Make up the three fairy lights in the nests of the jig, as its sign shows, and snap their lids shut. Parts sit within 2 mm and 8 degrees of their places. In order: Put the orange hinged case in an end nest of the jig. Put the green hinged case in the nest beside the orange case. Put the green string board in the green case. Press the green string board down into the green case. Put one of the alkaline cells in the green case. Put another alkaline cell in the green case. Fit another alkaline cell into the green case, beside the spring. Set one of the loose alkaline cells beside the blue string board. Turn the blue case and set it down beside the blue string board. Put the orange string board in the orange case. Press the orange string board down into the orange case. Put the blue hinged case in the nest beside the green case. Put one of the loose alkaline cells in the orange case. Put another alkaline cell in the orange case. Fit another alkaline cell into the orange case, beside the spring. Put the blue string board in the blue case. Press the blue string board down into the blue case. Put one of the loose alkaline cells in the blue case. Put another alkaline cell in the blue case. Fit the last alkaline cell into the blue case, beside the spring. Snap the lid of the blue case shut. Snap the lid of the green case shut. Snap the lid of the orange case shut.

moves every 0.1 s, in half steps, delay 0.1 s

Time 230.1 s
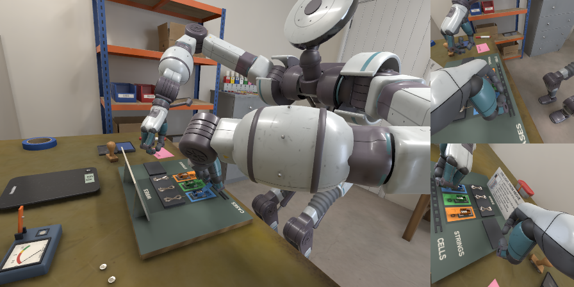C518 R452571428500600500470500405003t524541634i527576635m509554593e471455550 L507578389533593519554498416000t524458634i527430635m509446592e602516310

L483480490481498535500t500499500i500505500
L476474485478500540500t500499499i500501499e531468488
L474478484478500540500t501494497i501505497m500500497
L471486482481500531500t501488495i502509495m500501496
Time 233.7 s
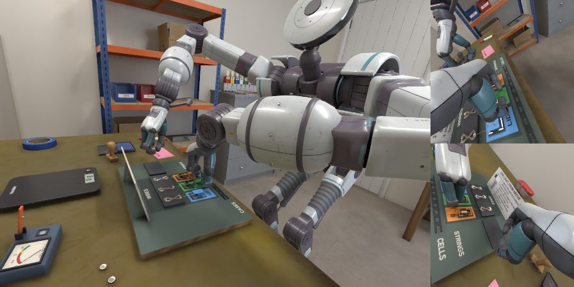C518 R452571428500600500470500405003t524541634i527576635m509554593e471455550 L496581399503600501555500416010t524464634i526420636m508446593e598514311

hold
Lt500496500i500504500
Lt500495500i500505500
Li501506500
Lt500497500i501506500
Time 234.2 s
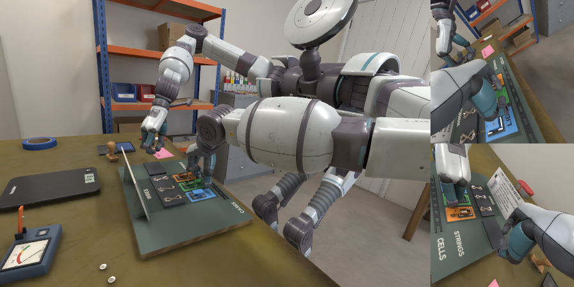C518 R452571428500600500470500405003t524541634i527576635m509554593e471455550 L496581399502600501555500416004t524460634i526424636m508446593e598514311

Lt500498500i501506500
Lt500502499i500501499
Lt500499498i500502498m500500498
Lm500501496
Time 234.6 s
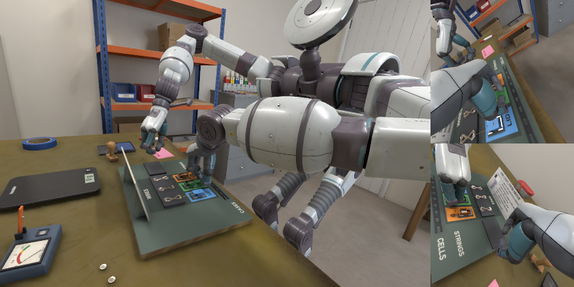C518 R452571428500600500470500405003t524541634i527576635m509554593e471455550 L496581399502600501555500416002t524460633i527428636m508446593e598514311

Lt500497499i500503499
Lm500500496
Lm500500496
Lm500500496
